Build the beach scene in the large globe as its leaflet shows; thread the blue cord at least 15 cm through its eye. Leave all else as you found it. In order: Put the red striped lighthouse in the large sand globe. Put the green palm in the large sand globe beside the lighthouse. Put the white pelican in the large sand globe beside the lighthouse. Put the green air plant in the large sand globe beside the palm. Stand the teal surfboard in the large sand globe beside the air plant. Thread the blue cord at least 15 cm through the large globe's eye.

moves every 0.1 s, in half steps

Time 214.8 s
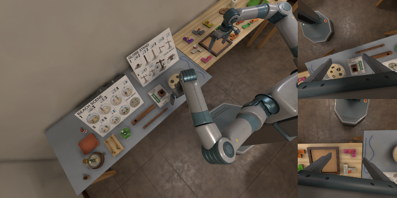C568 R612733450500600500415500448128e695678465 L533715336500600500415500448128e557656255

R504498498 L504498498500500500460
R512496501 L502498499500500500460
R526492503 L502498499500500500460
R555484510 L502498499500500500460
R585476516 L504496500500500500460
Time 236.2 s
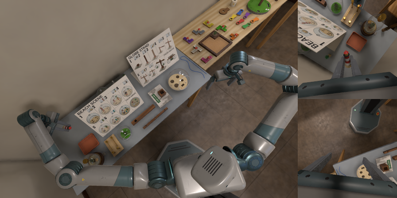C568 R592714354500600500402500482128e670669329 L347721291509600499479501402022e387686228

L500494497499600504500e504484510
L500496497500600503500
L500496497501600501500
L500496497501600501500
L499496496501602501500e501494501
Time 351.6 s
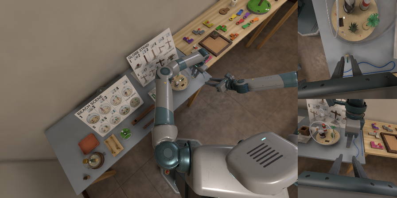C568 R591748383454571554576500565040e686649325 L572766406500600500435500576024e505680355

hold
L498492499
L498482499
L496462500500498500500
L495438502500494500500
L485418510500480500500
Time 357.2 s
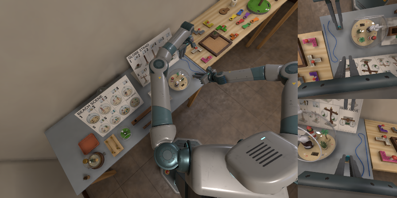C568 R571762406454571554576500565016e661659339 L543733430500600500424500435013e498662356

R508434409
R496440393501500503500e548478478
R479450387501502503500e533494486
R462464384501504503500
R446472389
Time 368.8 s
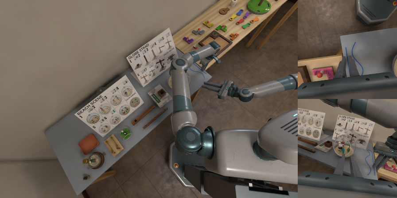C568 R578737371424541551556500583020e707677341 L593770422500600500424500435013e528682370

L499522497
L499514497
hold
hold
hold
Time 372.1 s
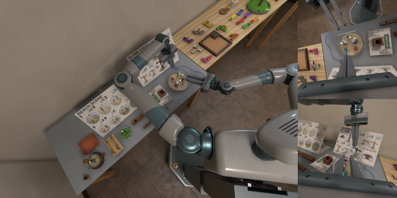C568 R546727382417527548550500587020e684682352 L525727406530595497425521437002e453665341

R481488506
hold
R498496499
hold
hold
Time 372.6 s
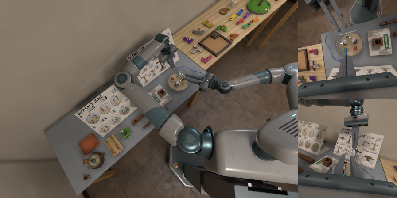C568 R544726382416526548550500587020e681682353 L525727406530595496425521437002e453665340

hold
hold
hold
hold
R504498497 L503498499
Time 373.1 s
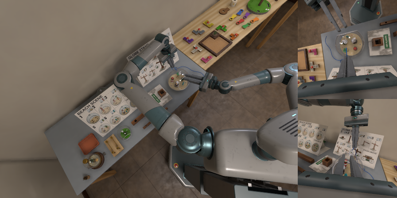C568 R544726382416526548550500587020e681683353 L525727406530595496425521437002e453665340

hold
hold
hold
hold
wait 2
L506498494
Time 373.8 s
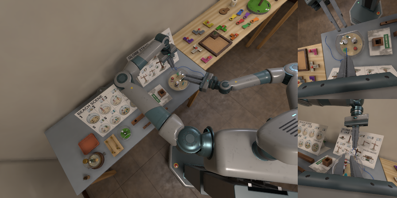C568 R544726382416526548550500587020e682683353 L525727406530595496425521437002e453665340

L510498490
R500498500 L517498484
R498498504 L522498480
R493498510 L524498476
R487498516 L525498475498500499500
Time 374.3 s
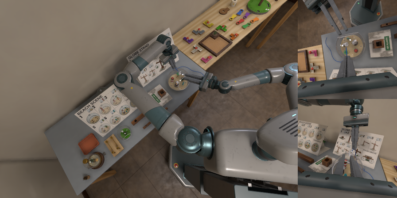C568 R544726383416526548550500587020e681683353 L528728403530595496425521437002e453665340

R483498518 L523498474
R481498519 L524498472
R482498520 L524498472
R482496520 L524500472e500498500
R486496518 L520500475e500498500
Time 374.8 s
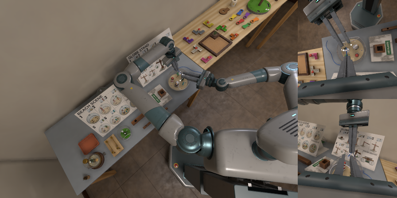C568 R540727388416526548550500587020e677682354 L532728398530595496425521437002e452665340

R489496512 L518498480e500498500
R494498506 Le504500505
L506498492
hold
hold
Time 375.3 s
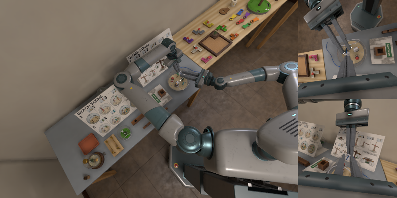C568 R538726390416526548550500587020e676682355 L534728396530595496425521437002e452665340

hold
hold
R501498498
hold
hold
R502498496499500502480
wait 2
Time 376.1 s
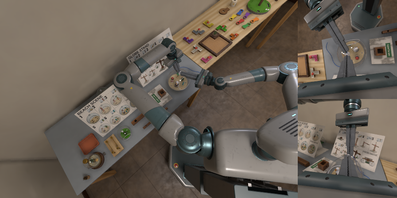C568 R538727390416526548550500587002e676682354 L534728396530595495425521437002e452665340

L501498498502500501500
hold
hold
hold
L503498499500500500511
hold
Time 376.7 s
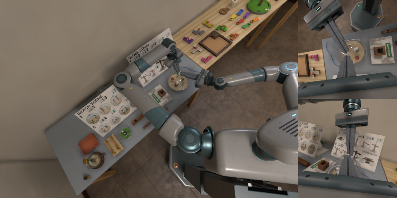C568 R538727390416526548550501587002e676683354 L534728396530595496425521437005e452665340

hold
L502496496
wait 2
L502494496
L501490498
R506498497 L501478498500500500537
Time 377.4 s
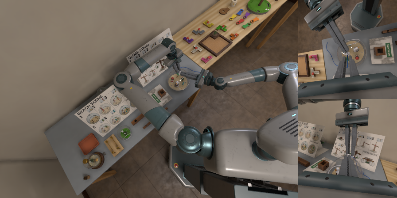C568 R538727390416526548550501587002e676683354 L534728396530595496425521437013e452665340

R513496493501498498500 L500462500
R525496486498494495500 L499444502
R542494477498490492500 L498428504
R556496471494488490500 L497420505
R567500472493486487500 L494416506
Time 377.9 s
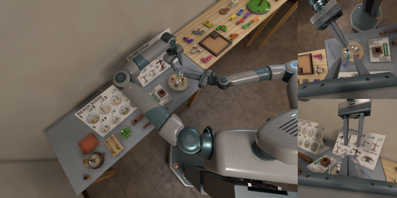C568 R544726387415529544546500589002e681677354 L533717397530595496425521437050e452660340

R574508476492482485500 L494424506e508468506
R579518483492478480500 L495438504e510468507
R583528490492476477500 L496460503e508480506
R584534495492474477500 L500478500
R584538500492474477500
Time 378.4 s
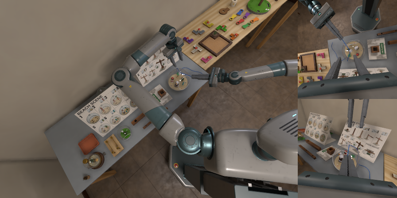C568 R559730384414542530533500595002e692663351 L532706398530595496425521437050e453655340

R582542503493474476500
R572552509494476474500
R559562518495478475500
R547572523495478475500
R540580528496480473500
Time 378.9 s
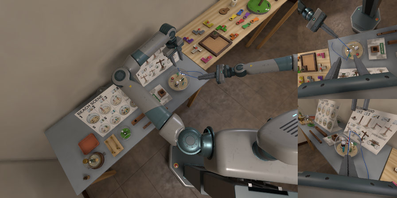C568 R573742386419557513516500599002e692655350 L532705398530595496425521437050e453655341

R536582530498480474500
R533582531498482474500
R529582527499484477500
R522580523501488478500
R511576517500490479500
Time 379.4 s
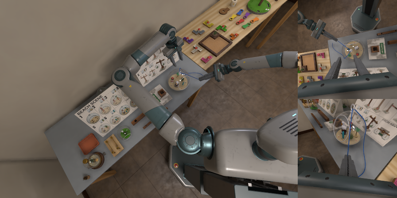C568 R579759393429570502503500600002e682657354 L532705398530595496425521437050e453655341

R501568512500492482500
R490554506500496487500
R477536501
R473518499
R477508497501500498500
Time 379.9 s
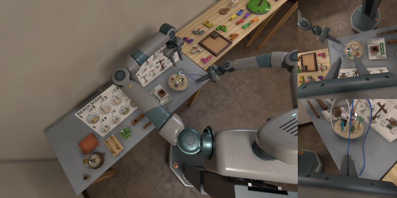C568 R576769394435576500500500600002e671660357 L532705398530595496425521437050e453655341

R484502496
hold
hold
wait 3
R499498497
hold
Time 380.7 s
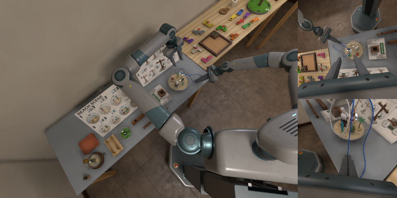C568 R574770394435576500500500600002e669660358 L532705398530595496425521437050e453655341

hold
hold
R501498498500500500514
hold
hold
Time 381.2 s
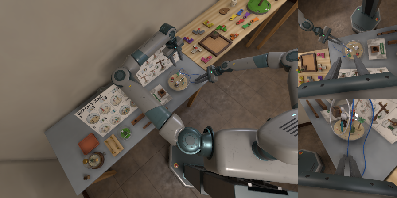C568 R574770394435576500500500600016e669660358 L532705398530595496425521437050e453655341

hold
R504496497
R505490498
R510480498500500500534
R517462498
R526444498
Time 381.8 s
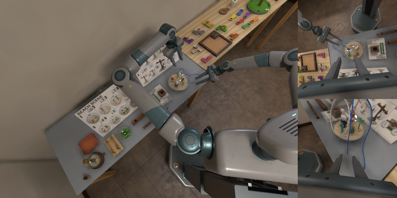C568 R575768394435576500500500600050e670658358 L532705398530595496425521437050e453655341

R535426498e529438488
R539414498e531428485
R540406497
R539408498
R533424497
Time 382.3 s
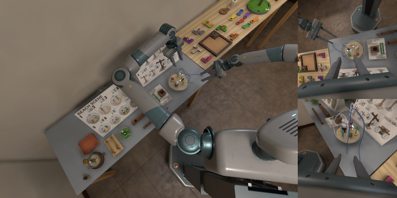C568 R582753394435576500500500600050e677643354 L532705398530595496425521437050e453655341

R524444497
R515466497
hold
hold
hold
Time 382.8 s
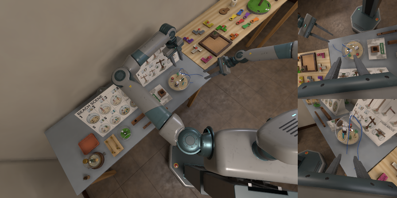C568 R585744394436576500500500600050e680638352 L532705398530595496425521437050e453655341

hold
hold
hold
hold
hold
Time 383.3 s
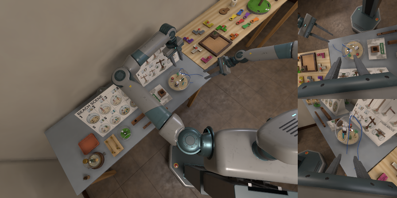C568 R585744394435576500500500600050e680638352 L532705398530595496425521437050e453655341

hold
hold
hold
hold
hold
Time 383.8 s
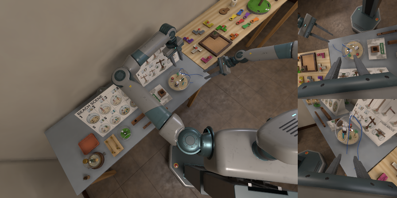C568 R585744394435576500500500600050e680638352 L532705398530595496425521437050e453655341

done
